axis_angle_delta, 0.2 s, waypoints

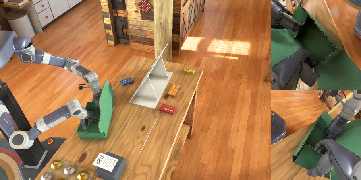R 536 -99 82, 10 -24 -97, 1 97 -24, 63, tips 14 -1 124, 23 78 121, 6 77 122, -10 41 60, -21 40 55. L 565 120 36, 23 38 -90, -20 92 34, 28, tips 18 -37 108, 19 -52 107, 4 -108 126, -12 -104 121, -25 -90 107. Base. Camera 1070 -939 1169, -19 73 -66, 98 18 -9

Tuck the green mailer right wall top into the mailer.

right position: 0.4 -0.1 -0.4; rotation: 0.98 0.20 0.01 2.5; gripper: 2.7; thumb: 0.3 2.9 -0.1; index: -0.1 -0.7 0.3; middle: -0.1 -0.5 0.1; ring: 0.0 0.0 0.0; little: 0.1 0.0 0.0
left position: 0.4 -0.1 -0.4; rotation: -0.29 0.96 0.02 0.6; gripper: 1.4; thumb: 0.3 -2.2 -1.9; index: 0.5 2.1 -1.6; middle: 0.4 -0.2 0.0; ring: 0.0 0.0 0.0; little: 0.0 0.0 0.0
base: 0.0 0.0 0.0
